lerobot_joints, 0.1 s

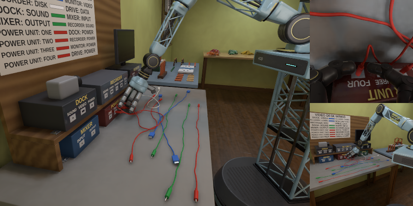R joints 24 60 15 95 -25 0 -73, 866 -127 25, 47 8 -88, 14 98 16, 20, tips 0 -23 158, 30 126 156, 0 21 160, -30 123 159. Torso joints 582. Camera 847 884 421, -12 -93 -35, -99 12 2
{"j1.pos": 23.7, "j2.pos": 60.2, "j3.pos": 15.5, "j4.pos": 95.0, "j5.pos": -25.3, "j6.pos": 0.1, "j7.pos": -73.5, "grip.pos": 13, "thumb_x.pos": 0.0, "thumb_y.pos": -22.9, "thumb_z.pos": 157.7, "index_x.pos": 30.3, "index_y.pos": 125.5, "index_z.pos": 156.1, "middle_x.pos": 0.0, "middle_y.pos": 20.6, "middle_z.pos": 160.3, "ring_x.pos": -30.3, "ring_y.pos": 122.5, "ring_z.pos": 159.0, "t1.pos": 581.9}

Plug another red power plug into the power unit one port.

{"j1.pos": 23.7, "j2.pos": 60.2, "j3.pos": 15.5, "j4.pos": 95.0, "j5.pos": -25.3, "j6.pos": 0.1, "j7.pos": -73.5, "grip.pos": 13, "thumb_x.pos": 0.0, "thumb_y.pos": -21.8, "thumb_z.pos": 157.7, "index_x.pos": 30.3, "index_y.pos": 124.9, "index_z.pos": 156.8, "middle_x.pos": 0.0, "middle_y.pos": 20.5, "middle_z.pos": 160.4, "ring_x.pos": -30.3, "ring_y.pos": 125.5, "ring_z.pos": 156.7, "t1.pos": 581.9}
